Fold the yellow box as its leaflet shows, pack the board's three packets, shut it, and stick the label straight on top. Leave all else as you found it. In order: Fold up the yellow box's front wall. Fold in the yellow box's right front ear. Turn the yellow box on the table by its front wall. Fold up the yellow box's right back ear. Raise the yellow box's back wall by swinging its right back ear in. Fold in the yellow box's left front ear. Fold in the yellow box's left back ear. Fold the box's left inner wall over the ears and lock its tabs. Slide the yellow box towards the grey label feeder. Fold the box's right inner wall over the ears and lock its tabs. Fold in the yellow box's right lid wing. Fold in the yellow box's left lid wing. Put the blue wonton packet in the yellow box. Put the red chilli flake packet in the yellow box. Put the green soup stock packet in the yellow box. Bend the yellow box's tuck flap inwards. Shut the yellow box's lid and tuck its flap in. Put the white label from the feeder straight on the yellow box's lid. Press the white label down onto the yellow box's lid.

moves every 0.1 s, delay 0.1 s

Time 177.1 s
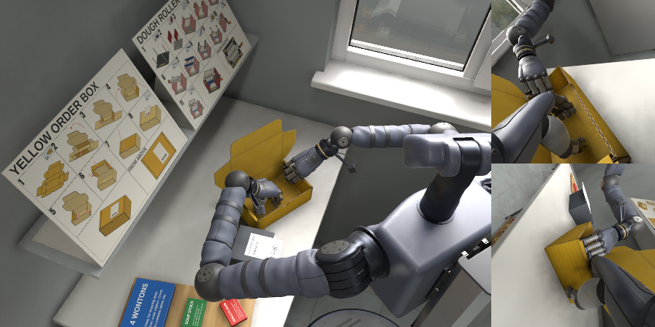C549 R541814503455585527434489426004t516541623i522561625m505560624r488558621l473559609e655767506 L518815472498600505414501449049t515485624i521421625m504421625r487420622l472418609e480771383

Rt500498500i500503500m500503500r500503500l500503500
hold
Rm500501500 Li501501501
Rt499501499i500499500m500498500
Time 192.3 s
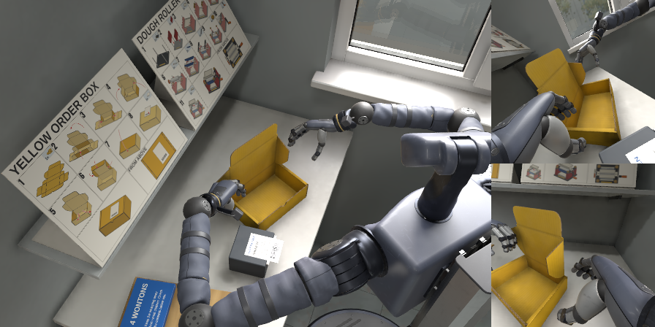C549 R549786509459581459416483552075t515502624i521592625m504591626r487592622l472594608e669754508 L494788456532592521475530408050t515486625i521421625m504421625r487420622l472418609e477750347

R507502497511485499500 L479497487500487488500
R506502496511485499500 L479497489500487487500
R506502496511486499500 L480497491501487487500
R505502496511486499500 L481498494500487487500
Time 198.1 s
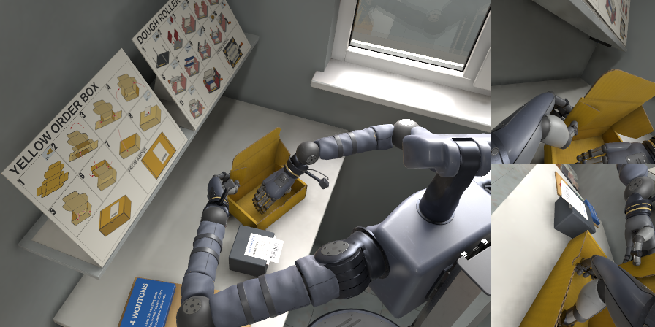C549 R523815477482597517426498432084t513496625i519596625m504595626r487597622l473596607e625762504 L494786475563551559568502427003t515454618i521437623m504434623r487431622l472429609e475748351

Rt502506501i502498500m500499500 L503502512
L504503512t503487495i499513496m501505499r500505500l500505500
Rt502506501i503499500 L504503512t504486494i499514496m501506499r501506498l500504500
Rt502506501i503500501m500501500 L503503511m500507499
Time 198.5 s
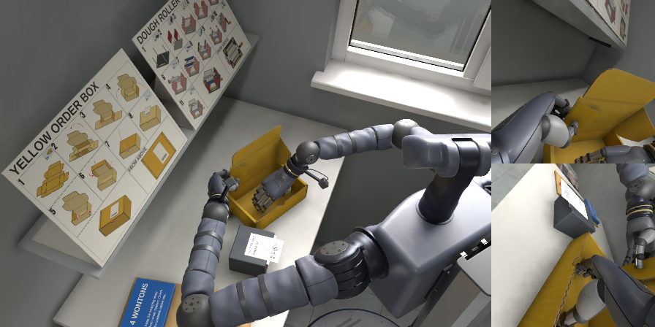C549 R523815478482597517426498433087t512494624i517596625m504595626r487597622l473596607e625762504 L495786478562551560568502427001t514454619i520439624m504436624r487435623l472436609e475749353

Rt503505501 L502503509i500515495m500507498
L503504509t504485493m500507498l500502500
Rt503504501 L503504509
Rt503506501
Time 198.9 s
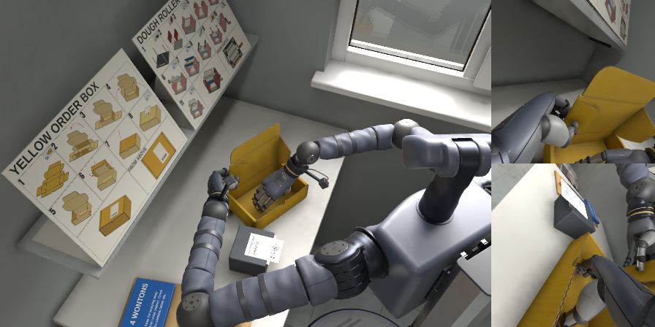C549 R523815478482597517426498433088t512493623i517596625m504596626r487597622l473596607e625762504 L494785479562551560568502427001t515454619i521439624m504438624r488437622l472439609e475750355

Rt503507502 L504504508
hold
L504504507
Rt503509502i504498501m500499500
Rt503512502i504496501m500498500
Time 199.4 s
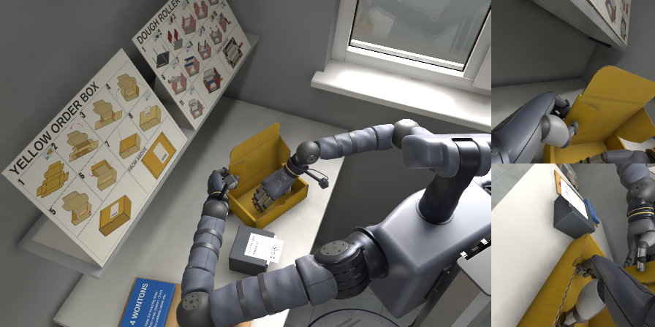C549 R523815478482597517426498433087t512494624i517596626m504595626r487597622l473596606e625762504 L494785480562551560568502427000t515454619i521439624m504438624r488437622l472440609e475750355

Rt503513502i504495501
Li499515495m501507497r500503499
hold
Rt503512502i504496501
Rt503511502
Rt503510502
Rt503509502i504497501m500501500
R503520503 L505504508 B500500501
R503520505 L505504510 B499500503
R503520506500500497500 L505504511499502499500 B498500505
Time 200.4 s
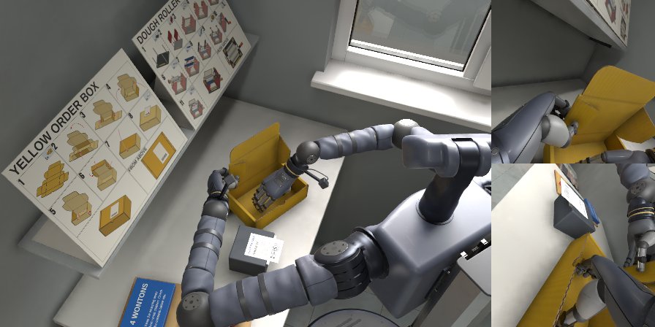C549 R523815478482597517426498433087t513494624i517596625m504595626r487597622l473597606e625762504 L494785480562551560569502427000t515454619i520439624m505438624r488437622l472440609e475750355

R503520507t502511502i504496501 L505504512 B497500507
R503520508500500497500 L504504514499502500500t504485493m500508496 B496500509
R503520509501501497500t502513502m500499500 L504504515499502500500 B495500512
R504520510501501497500t502513502 L504504516499502499500t504484493i500516494m500509496l500501500 B495500514
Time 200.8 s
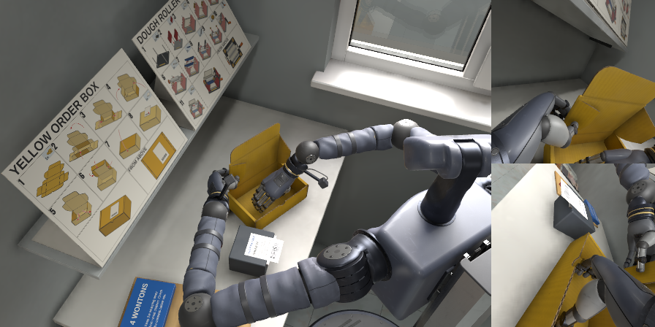C549 R523815478482597516427498432087t513492624i517594625m504595626r487597622l473597606e624762503 L494785479562551560569502427001t515454619i520440624m505438624r488437622l472440609e476751354

R504520512501501496500 L503504517499503499500 B494500515
R504520513501502496500t502510502i504501501m500501500 L502504519499503500500 B493500517
R505520515501502496500t502507501i504502500 L502504520499503500500 B493500518
R506521516501503496500t502506501i504504500 L502504521499503500500 B492500520
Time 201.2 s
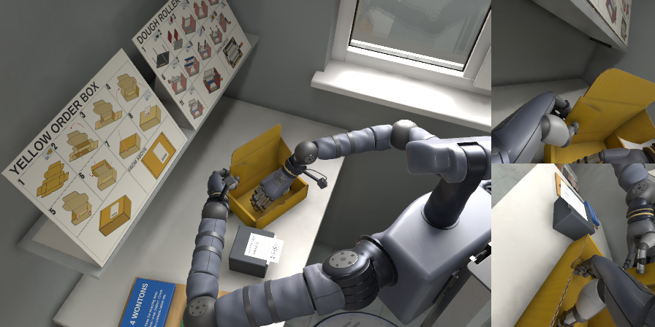C549 R522815477481597516428497431082t513495624i517590626m504594626r487597622l473597606e623762503 L494785479562550560569502428001t515455620i520440624m504438624r488436622l472440609e478754353

R506521517501503496500t502505501i504505500m500501500 L502504523499503500500 B492500521
R508521518501503496500t502505501 L503504524499503500500 B491500522
R509521521501504496500t502504501i504506500 L504504526499504499500 B491500522
R510520522501504496500 L505504528499504499500 B491500522
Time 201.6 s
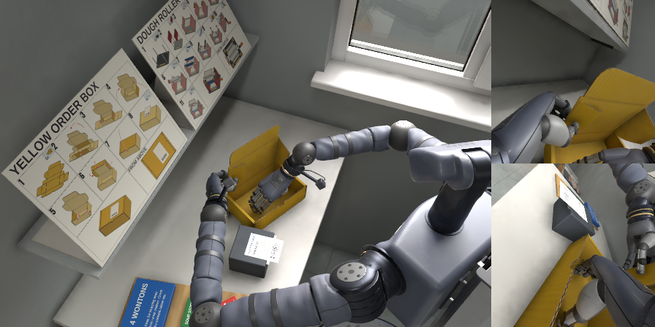C549 R520815476481597516428497430084t513494624i517591626m504596626r487597622l473597606e622762502 L493785477561550561570502428001t515455620i520440625m504438624r488436622l472441609e481756351

R510520522501504496500 L505504529499504500500 B491500523
R509521523501504496500t502505501e509501503 L505504529499504500500 B490500523
R510521523501504496500 L505504529499504500500 B490500524
R510521523501505496500 L505504529499504500500e502503530 B490500524
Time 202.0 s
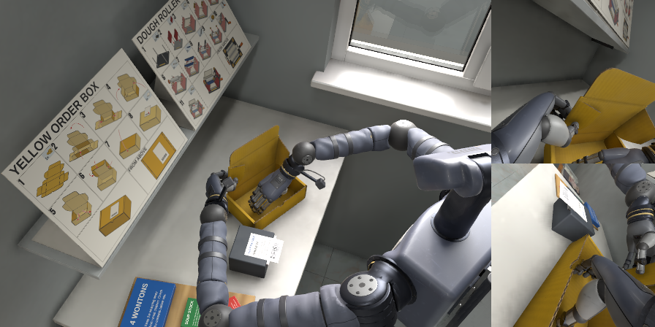C549 R520815476481597515429497430084t513494624i518590626m504596626r487597622l473597606e621761501 L493785477561551561570502428001t515455620i520440625m504438624r488436622l472441609e486760351

R510521522501505496500 L504504529499504500500t503482492i500516494m500510496r500503499e503503529 B491500523
R510521522502504496500 L505504529499504499500e504504530 B491500523
R510521522502504496500 L505504529499504499500e504504530 B491500522
R510521522501504496500t502505501 L505504528499505500500m500511495l500502500e505504530 B491500522
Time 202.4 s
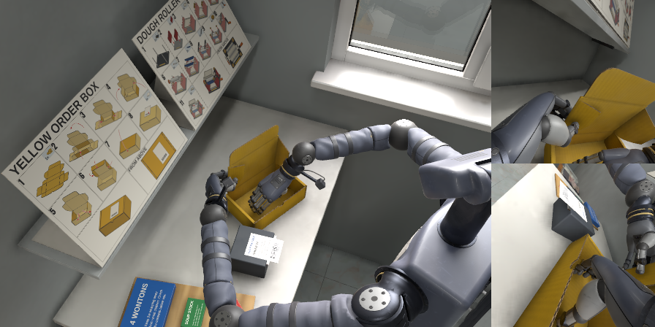C549 R520815476480597516428497430084t513494624i518591626m504596626r487597622l473597606e621760501 L492785477561550561570502429001t515455620i522440625m504438625r488436622l472441609e492762351

R510521521501504496500 L506504528499505500500 B491500520
R510521521501504496500 L506504527499504500500 B492500519
R510521520501504496500 L507504526499503500500 B493500518
R510521519501504496500 L507504525499503499500t502481491i498517493r500502500 B493500516
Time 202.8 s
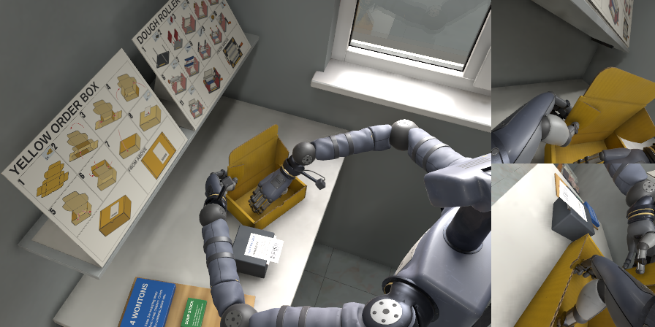C549 R520815476481597516428497431084t513495624i518591626m504596626r487597622l473597606e621759500 L492785477561551560569502428000t515455621i522440625m504439625r488437622l472442609e498763354

R510521519501503496500t502503501m500501500 L507504524500504499500 B494500514
R510521518501503496500 L508504523500504500500 B495500513
R510521517501503497500 L508505523499503500500 B495500511
R510521516501502497500t503503501i503501500 L509505521499503500500 B496500509
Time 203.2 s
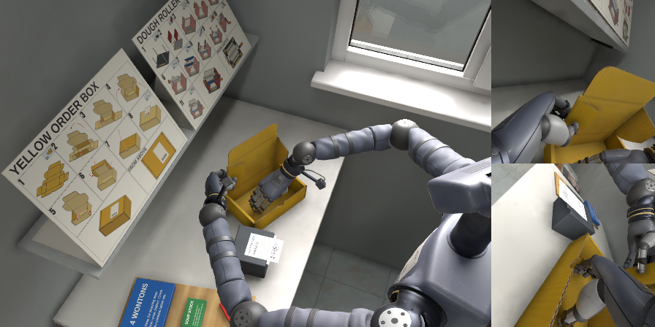C549 R521815476481597516427498431083t512497625i518593626m504596626r487597622l473597606e622759500 L492785478562551560569502428000t515455621i520440625m504439624r487437622l472442609e504765356

R510521515500502497500t503505501i503500500m500499500 L510505519499503499500 B497500507
R510521513500502497500t503505501 L510505519499503499500 B497500504
R509520512500501497500i503498501 L510505517 B498500502
R509520510 L510505514499502500500
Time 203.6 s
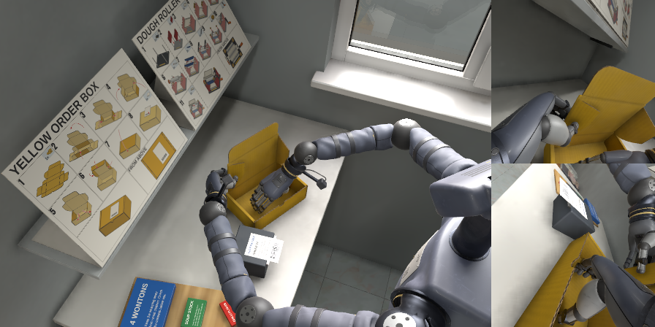C549 R522815477482597518426499433082t512499625i518596625m504596626r487597622l473597606e623758500 L493785479562551560569502427000t514455620i520440625m503439624r487437622l472442609e507764359

R507520507499500498500t503503501 L508505511
R506520505 L506505509499502499500
Rt503505501m500499500 Li500518493m501512494r500503499
Rt503507501i503495501
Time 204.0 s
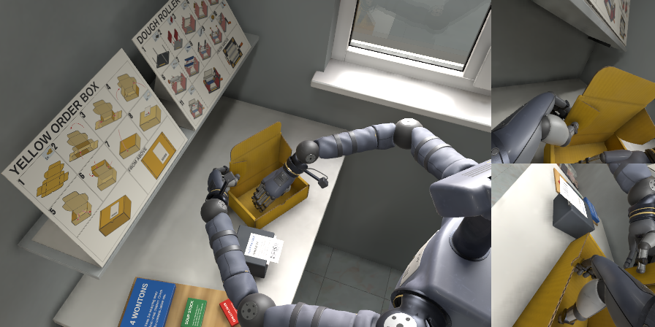C549 R523815479483597518425499434082t512499625i518596626m504595626r487597622l473597606e625758501 L494785481563551559567502426000t514455620i520440625m503439624r487437622l472442609e508764361

Rt503508501m500498500
Rm500499500
Rt503507501
R504520504499499498500t503506501i503495501
Rt503505501
R499503503499500500500i503496501m500501500 L499503504500500500500t503484492i498515494m501510495r500502500
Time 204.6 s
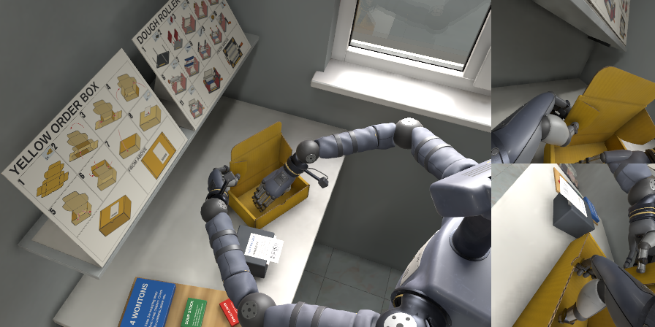C549 R524815479483597518425499434081t512500625i518597625m504594626r487597622l473597606e625758501 L494785481563551559567502426000t515455621i522440625m504439624r487437622l472442609e508764361

R499507503t503504501 L499504505500500498500t501493497i499506498m500504498r500501500
R499513502499499499500t502502500 L501505505501500496500t499500500i500499500m500499500r500499500
R502519501499498498500t501503500 L503505502501500496500t499502500i501498500m500498500r500497500l500498500
R502523501499498498500i501498500 L503505501t500503500i501498500m500497500r500496500l500496500
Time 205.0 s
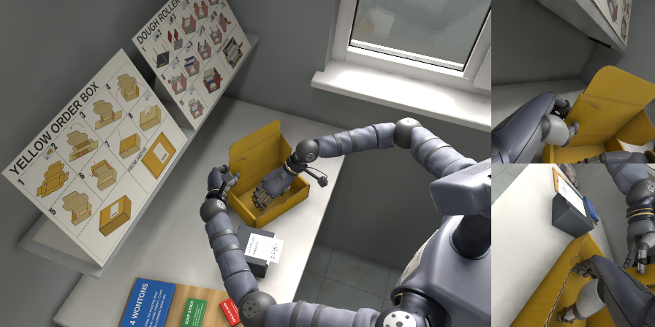C549 R523815479483597517425499434079t514500625i520594626m504595626r487597622l473597606e625758501 L494785482565548560568501426003t515456621i521438625m504437625r487436622l472442609e509765362

R502524501499498497500 L502504501t500504500i501497500m500497500r500496500l500495500
Rt502503501i502500500 L501504501t500516502i500490500m500490500r500492499l500488500
Rt502502500i503501500m500501500 L500504501t501531503i500481500m500482500r500484499l500481500
Rt502501500i503502500 L499504500t502537501i499478499m500479499r501486500l499481500
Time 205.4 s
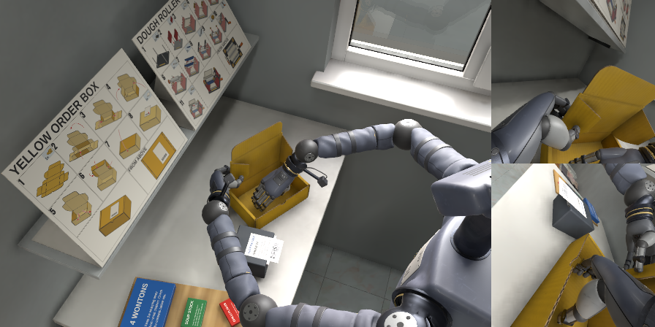C549 R523815479483597516426498433080t513498625i518593626m504595626r487597622l473597606e624758500 L496786481565547560567500426021t514466622i522431625m504429625r487429622l472433610e509766361

Ri503503500 L498503500t502533499i499488500m500488500r501489500l500485500
Rt502501500 L498503501t501511500i499497500m500498501r500496500
Rm500501500 L499503501t500496501m500502501
L499503501t499490501i500502500
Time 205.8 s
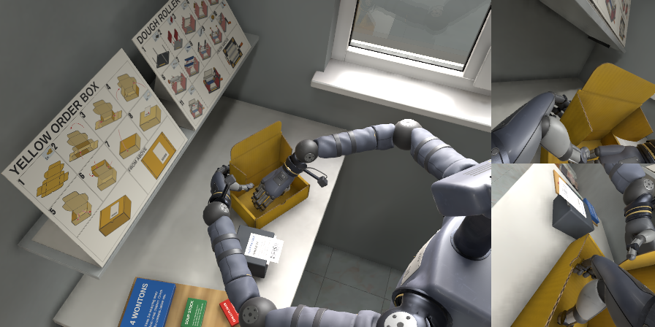C549 R523815479483597516426498433081t513498624i518593626m504596626r487597622l473597606e624758500 L497786480565547560568500426071t516501623i521415625m504414625r488416622l472414610e508767359

Rt502500501 L499503500i500501500m500501500
L499503500t500497500
Ri503504500 L498503500
Rt502500500 L498503500
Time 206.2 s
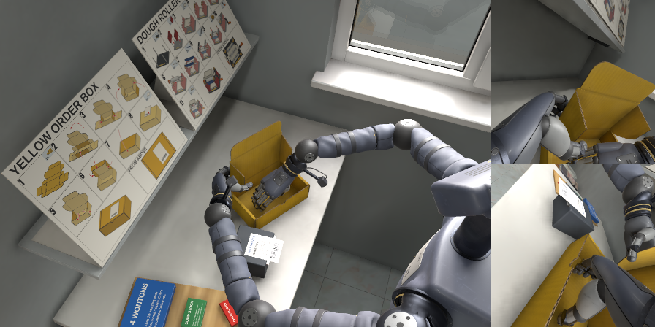C549 R523815479483597516426498433082t513497625i518592626m504596626r487597622l473597606e624759500 L497785479565547560568500426060t515491624i521416625m504416625r487416622l472414610e508767357

Rt502502500i503503500 L499504500
Rt502504500m500499500 L499504501
Rt502503501 L499503501
Rt502502501 L499503500t500502500i500498500m500498500r500498500l501497499
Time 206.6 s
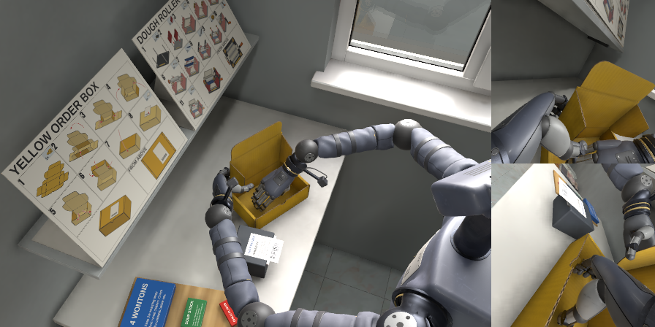C549 R523815479483597516426498433082t513498624i518592626m504596626r487597622l473597606e624759500 L498786478565547560568500426060t515491624i521416625m504416625r487415622l472414610e508767356

Ri503503500m500501500 L497503498t500506500i500494500m500493500r501493500l501494499
Rt502501500 L495503496i500494500m500492499r501493500
L492503494r500494500
L491503493m500499500r500499500l500499500
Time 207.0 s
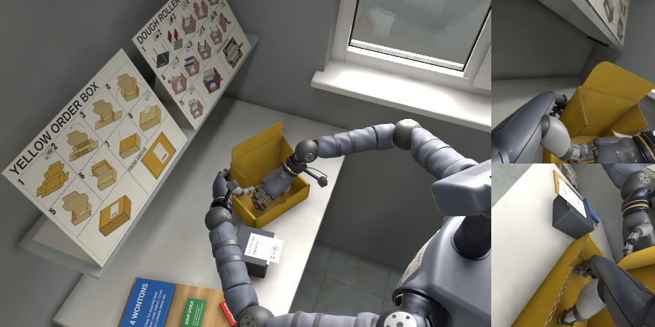C549 R523815479483597516426498433081t513498625i518592626m504596626r487597622l473597606e624758500 L498786476565547560568500426070t515495624i521411625m504410625r488409622l473409608e507767354

L487502490498500501500t500502500i500498500m500500501l500498499
L482501487496500503500r500501500
Ri503504500 L477500483495500506500i500499500
Ri502504500 L474500479493500508500t500502500i500498500m500499500r500498500l499496499e490483484
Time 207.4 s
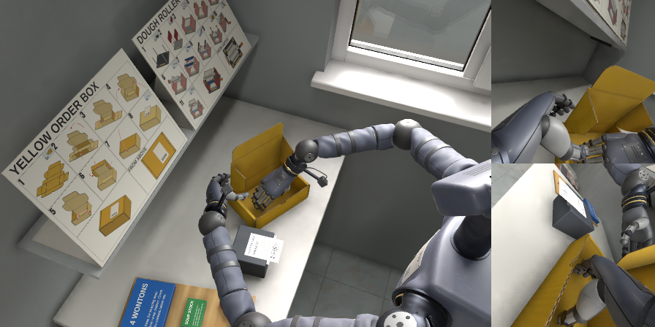C549 R523815479483597516426498433082t513498624i518592626m504597626r487597622l473597606e624759500 L492785469563552558568500426075t515498624i521408625m504408626r488408622l473409609e506766350

R502523503t502499501i502505500m500501500r500501500l500502499 L479501480489498508500t500510500i500490500m500490500r500490500l499491496
R502521503500500497500t502496500i502506500m500504500r500504500l499504498 L488503484487495508500t500514499i500487499m500486500r500489500l499487494
R503509504500502497500t502493500i502507500m500506500r500506500l499506497 L493506487486493508500
R503492506500504497500t503497500i503505500m500498500r500498500l500497501 L495506487485492508500i500496499r500494500
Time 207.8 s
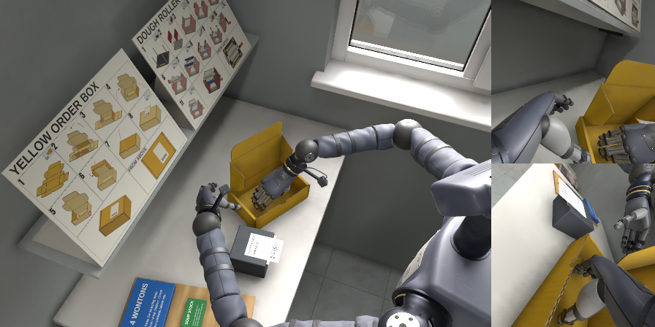C549 R523815479483597516425498433084t513497625i517594626m504599626r487600622l473598606e624758500 L486786460552568551572497430096t515509624i521396625m504397626r488398622l472399604e501757342

R502473503501505499500t502510500i503492500m500489500r500489500l500489504 L496505485486492508500
R505458499502505501500i502490499e507477508 L497503482486493509500
R515457495503503501500t500510499i501492499m500489499r500489499l499487501 L499502481486493509500
R523461496503501503500t500508499i500492499m500488499r500489500 L498503482486492509500
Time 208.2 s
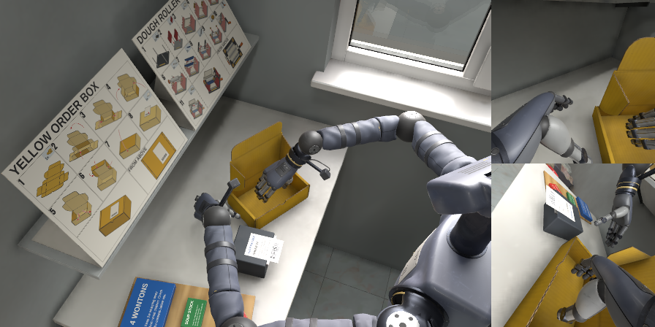C549 R525803480485597519421500439070t515504625i521588626m504590626r487591622l473585610e627753503 L483788452537584540580493441096t515512623i521394624m504394626r488393622l472396602e499748339

R532475507501501503500t500511500i500488500m500488500r500488500l500494499 L491507474488492507500e498488489
R538490520499501502500t500512500i500488500m500488500r500488500l500493499 L485508464491493505500e498490478
R542498527498501502500t500511500i500489500m500490500r500489500l500496500 L481508457492493505500
R544501529497502502500t500509500i500495500m500495500r500495500l500496500 L479508454492493504500
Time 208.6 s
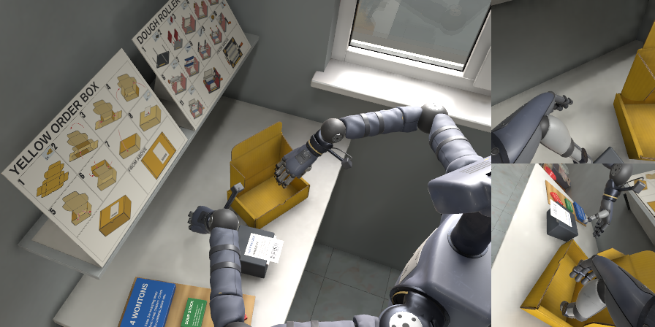C549 R540793485481596520420497440044t515516624i521576625m504575625r487576622l473575609e642747506 L478791439524593529587492452096t515512623i521394624m504394626r488393622l472396602e498743333

R544502530497502502500t500503500i500496500m500497500r500497500 L478508454492493504500
R544502530498502502500t500503500 L478509456492492505500
R544502530498502502500t500507498i500495499m500497499 L478509456492492505500e503494476
R543502529497502502500t500501500i500499500m500499500 L478508455492493504500
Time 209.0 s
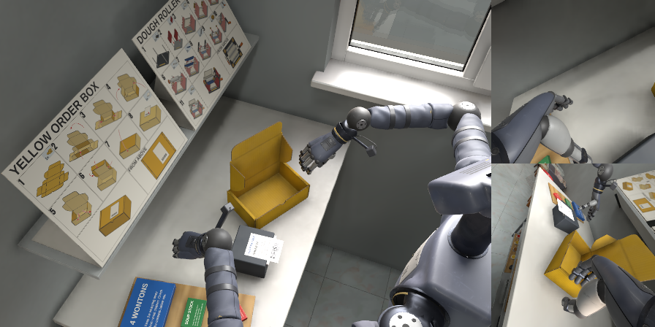C549 R560794498478596517418492443033t515522624i521571625m504571625r487571622l473573609e665745505 L468795418514597519593494464096t515512623i521394624m504394626r488393622l472396602e499742321

R528501520t500505499i500497500m500499500 L478507455492493504500
R510501507t500498501i500502501m500501501 L478508455492492504500
R500501501 L476509456492492505500
Ri500502500 L476509458492493505500
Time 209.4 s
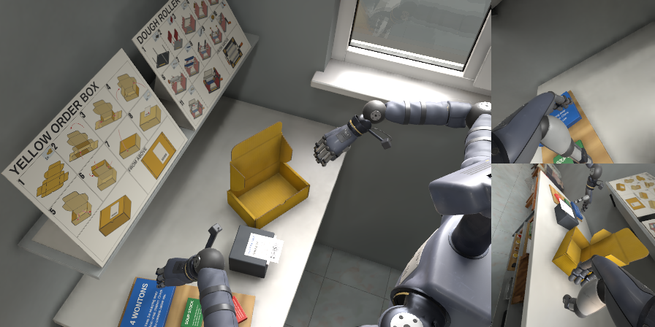C549 R570794505477596515418489444029t515525624i521569626m504570625r487571622l473573609e676742501 L458798397506599509597496476096t515512623i521394624m504394626r488393622l472396602e501740310

L474509466493494504500e503498491
Rt500499500 L470509478495495503500e499499503
L463510495497497502500e494502518
L458512510
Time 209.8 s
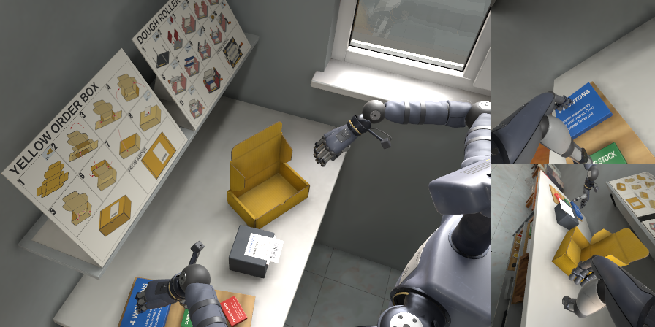C549 R570794505477596515418489444032t515524624i521570625m504570626r487571622l473573609e676741501 L447802384501600501599499484096t515512623i521394624m504394626r488393622l472396602e502740306

L470509511
L489503505
hold
hold
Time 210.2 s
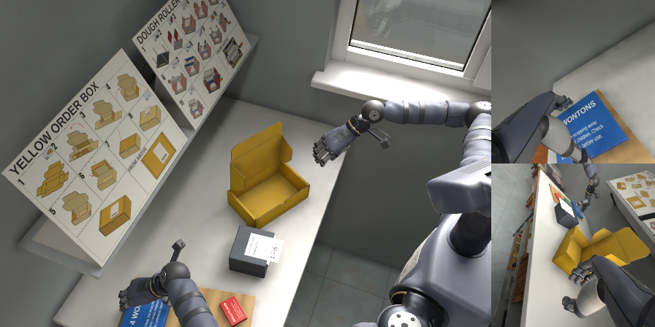C549 R569795506477596515418489444032t515523624i521570625m504570626r487571622l473573609e676742501 L434806387501600499599499485096t515512623i521394624m504394626r488393622l472396602e500742315

L500500500
hold
R499501500
R500501500
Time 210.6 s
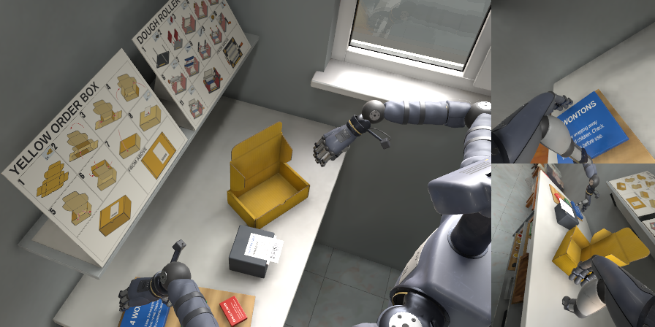C549 R569794505477596515418489444032t515523624i521570625m504570626r487571622l473573609e676742501 L434805387500600499599500485096t515512623i521394624m504394626r488393622l472396602e500742315

hold
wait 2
Li500499500
Lt500505498i500494497m500496498r500499499l500499500
Lt499513493i500490494m500489493r500493496l499496498
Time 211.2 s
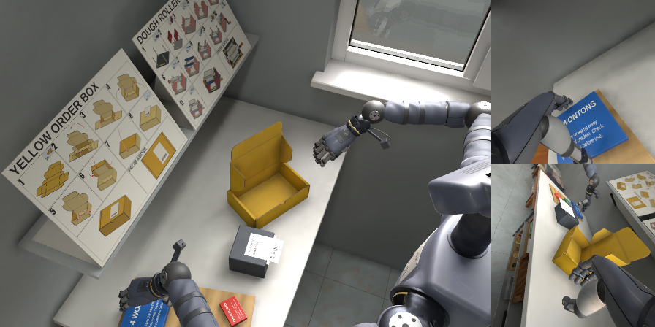C549 R569795505477596515418489444032t515523624i521570625m504570626r487571622l473573609e676742501 L434805387500600499599500485096t515512623i521394624m504394626r488393622l472396602e500742315

Lt499519489i500479486m500486491r500485490l498489492
Lt499518487i500478484m500480485r500483488l498485488
Lt500512490m500486489r500484487l499486487
Lt501505494m500491492r500490492
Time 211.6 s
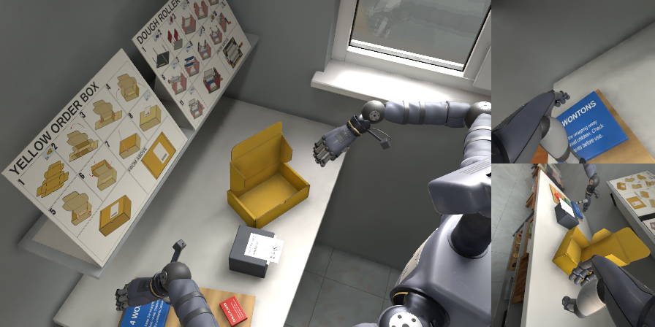C549 R569795505477596515418489444032t515523624i521570625m504570626r487571622l473573609e676742501 L434805387500600499599500485096t514530613i521377614m504379616r488380613l470386595e500742315

Lt501502497r500494495l500495495
Li500500499l499496496
L500503500t500496504i500507505m500504504r500505504l501502503
L499509500i500506505r500505504
